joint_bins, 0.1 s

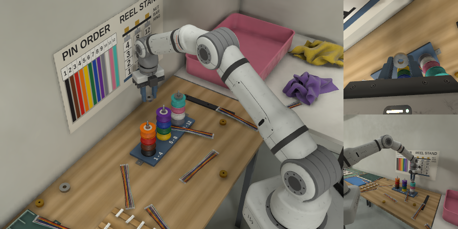R joints 73 59 63 0 58 8, 263 -667 909, 0 0 -100, -99 -16 0, 33. Torso joints 549. Base. Camera 627 495 1896, -27 -70 -66, -93 36 1

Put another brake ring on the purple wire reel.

128 118 137 129 130 115 63 128 128 128 128
